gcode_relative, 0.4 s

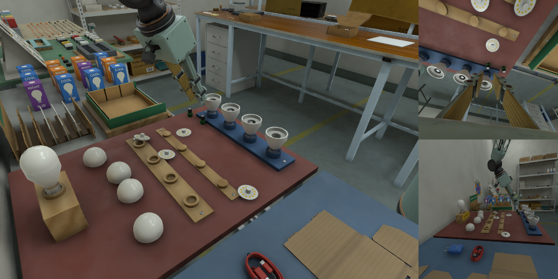R 411 -674 115, -45 -6 -89, 17 -99 -2, 32. Base. Camera 813 -87 436, -51 -65 -57, -79 61 0

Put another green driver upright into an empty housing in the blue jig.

G91 G1 X-4.8 Y-53.9 Z-38.3 A-1.0 B7.1 C-0.4 S32.1
